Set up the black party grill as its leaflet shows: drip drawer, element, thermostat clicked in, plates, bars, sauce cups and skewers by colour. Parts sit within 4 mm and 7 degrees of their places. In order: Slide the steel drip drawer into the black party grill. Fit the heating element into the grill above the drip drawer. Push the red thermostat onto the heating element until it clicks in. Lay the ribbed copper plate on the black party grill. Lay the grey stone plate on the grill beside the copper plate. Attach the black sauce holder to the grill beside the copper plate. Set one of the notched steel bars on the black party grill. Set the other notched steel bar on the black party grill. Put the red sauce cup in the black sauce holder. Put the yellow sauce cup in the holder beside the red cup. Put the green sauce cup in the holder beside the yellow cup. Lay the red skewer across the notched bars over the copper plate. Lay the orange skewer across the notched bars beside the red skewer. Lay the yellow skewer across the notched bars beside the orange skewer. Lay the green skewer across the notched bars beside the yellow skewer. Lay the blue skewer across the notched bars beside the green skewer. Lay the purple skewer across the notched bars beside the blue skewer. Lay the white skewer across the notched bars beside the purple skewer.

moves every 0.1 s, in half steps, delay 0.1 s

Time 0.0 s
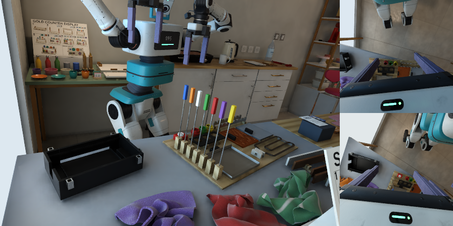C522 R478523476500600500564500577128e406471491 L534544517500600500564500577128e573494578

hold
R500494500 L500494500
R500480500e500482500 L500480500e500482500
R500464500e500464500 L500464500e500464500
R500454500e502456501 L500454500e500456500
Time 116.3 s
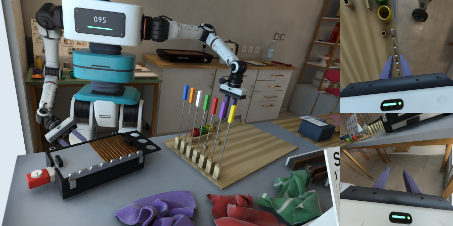C522 R425642454584539462447543427050e351581544 L586611511501600500439500579024e549511568

L500512500
hold
L500500500
L500500500500500500476
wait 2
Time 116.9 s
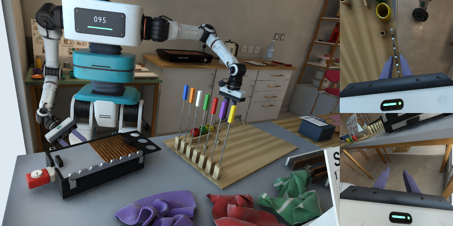C522 R425642454584539462447543427050e351581544 L586612511500600500439500580024e549512568

hold
hold
hold
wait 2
L500478500
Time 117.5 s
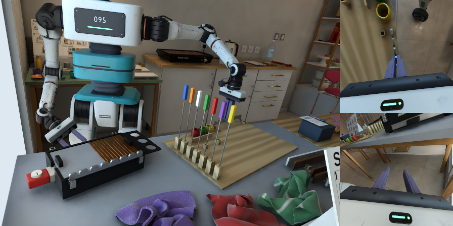C522 R425642454584539462447543427050e351581544 L586612511500600500439500580005e549511568

L497456498
L484446488
L471446474502500501500e497492505
Re500500500 L452450455502498504500
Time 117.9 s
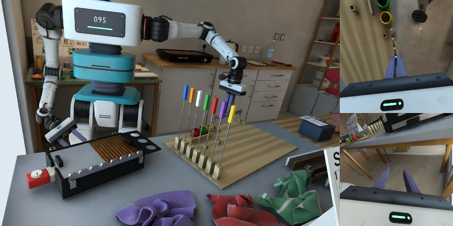C522 R425642454584539462447543427050e351580544 L582601508500600500439500580005e548509570

L435456441e514492480
L426462437502500504500e520488474
L422464435501500505500e524494468
L421468433501500505500e528504461
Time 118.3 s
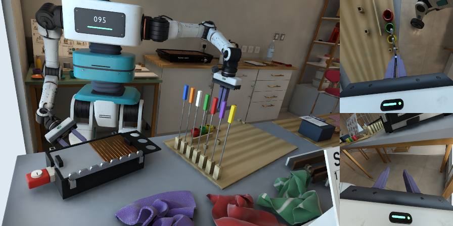C522 R425642454584539462447543427050e351581544 L567592494498600502439497579005e552507564

L420470434501500505500e530510453
L419468436501498505500
L419468436502498504500
L418468438502500504500
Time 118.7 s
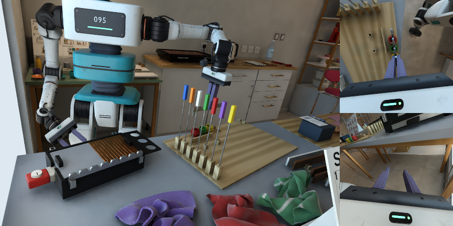C522 R425642454584539462446543427050e351581544 L551586482495600503438494578005e557509556

L416468441502500504500
L415470443501500505500
L414472445
L412476445
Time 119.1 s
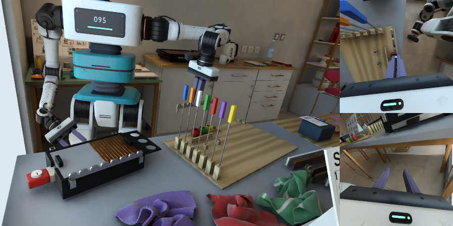C522 R425642454584539462446543427050e351581544 L532579468492600505438491578005e564510538

L409480446
L408486448
L408492448
Re502500501 L408498448500498500500e480500384
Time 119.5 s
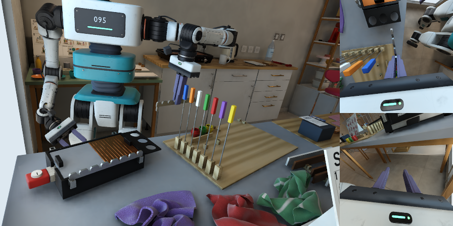C522 R425642454584539462446543427050e351581544 L510575455493600505439491578005e565512507

L408502448498498499500
L408506448497500498500
L407510449498500499500
L408512448498498499500
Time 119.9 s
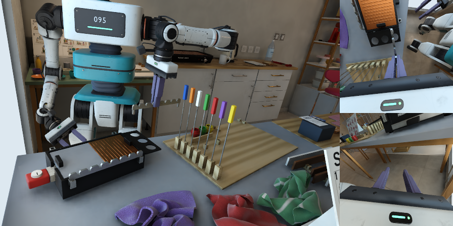C522 R425642454584539462446543427050e351581544 L492576445494600505438493578005e559512487

L409514449497498498500
L409516449e428500413
Re498500499 L409518449497500498500e423502422
L410518447497498498500e414510429
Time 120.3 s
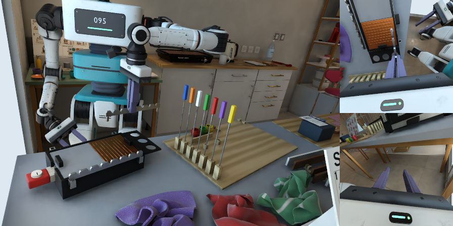C522 R425642454584539462446543427050e351582545 L471580433496600504437495577005e544513466

L409522449497498498500e416508438
L411528450497498498500
L412528448
L417532451497500498500
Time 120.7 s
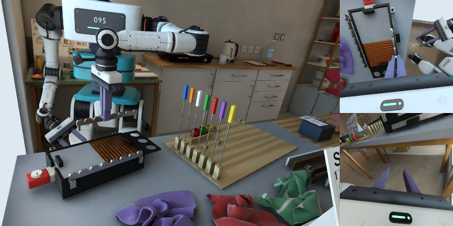C522 R425642454584539462446543427050e351581545 L451585422499600502435497576005e524515451

L426536456495500497500
L449536468
L472532481
L489518491
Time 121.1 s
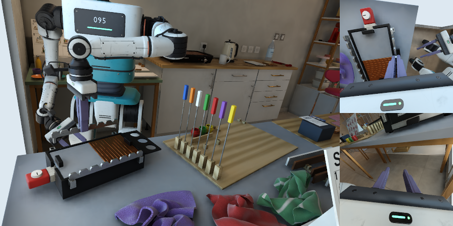C522 R425642454584539462446543427050e351581545 L437594414501600500435500576005e505520444

hold
hold
L502500501500498500500
hold
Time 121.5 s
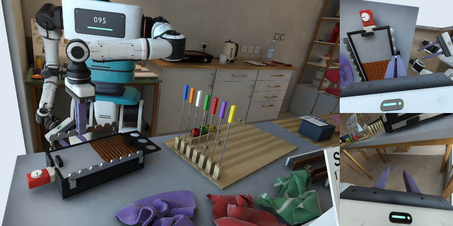C522 R425642454584539462447543427050e351581545 L436595413500600500435500576005e504520444

hold
hold
L501504498
L501508498500502500500
L500510500
